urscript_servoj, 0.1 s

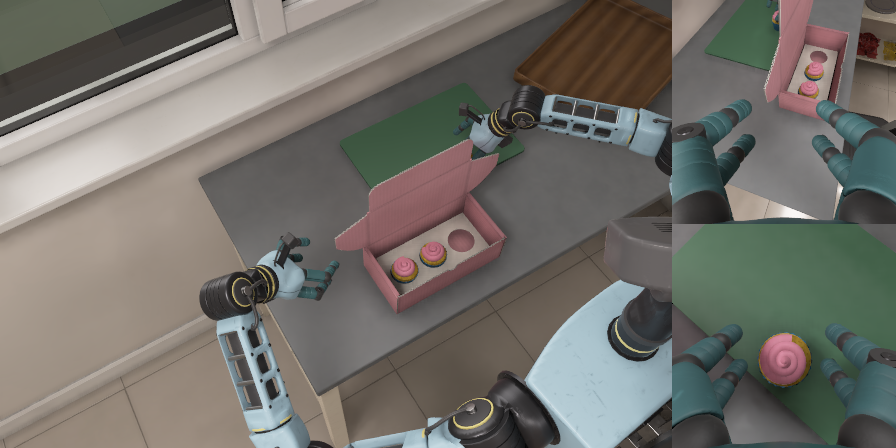R joints 71 52 -77 88 -101 55 -90, 618 -219 845, 45 31 -84, 57 -82 0, 72, tips 19 -44 131, 19 44 131, -19 44 131, -19 -44 131. L joints 43 59 -16 96 -68 91 -140, 493 255 1021, 16 -76 -63, -98 -21 0, 55, tips 19 36 131, 19 -36 131, -19 -36 131, -19 36 131. Torso joints 615. Base. Camera 4 474 2031, 45 -25 -86, -58 -82 -6
servoj([1.2443, 0.9135, -1.3395, 1.5349, -1.7659, 0.9580, -1.5701]) # right
rq_move(92) # right
set_thumb([0.019, -0.044, 0.131]) # right
set_index([0.019, 0.044, 0.131]) # right
set_middle([-0.019, 0.044, 0.131]) # right
set_ring([-0.019, -0.044, 0.131]) # right
servoj([0.7497, 1.0378, -0.2852, 1.6680, -1.1926, 1.5812, -2.4435]) # left
rq_move(129) # left
set_thumb([0.019, 0.036, 0.131]) # left
set_index([0.019, -0.036, 0.131]) # left
set_middle([-0.019, -0.036, 0.131]) # left
set_ring([-0.019, 0.036, 0.131]) # left
set_torso([0.615])
set_base([0.000, 0.000, 0.0000])

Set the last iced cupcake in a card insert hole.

servoj([1.2284, 0.8854, -1.3477, 1.5008, -1.7806, 0.9318, -1.5746]) # right
rq_move(90) # right
set_ring([-0.019, -0.045, 0.132]) # right
servoj([0.7486, 1.0385, -0.2843, 1.6689, -1.1917, 1.5809, -2.4437]) # left
set_thumb([0.019, 0.035, 0.131]) # left
set_base([0.000, 0.000, -0.0002])
